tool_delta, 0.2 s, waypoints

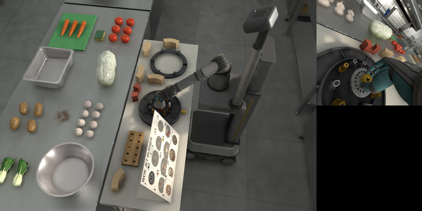R -12 1471 1010, 5 100 -7, -64 9 76, 20, tips 14 21 105, 17 54 105, 4 55 105. Base. Camera 1560, -1 83 56, 100 1 0

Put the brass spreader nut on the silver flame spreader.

R499501499498506579485t500518495i500489497m500494498 B500500500
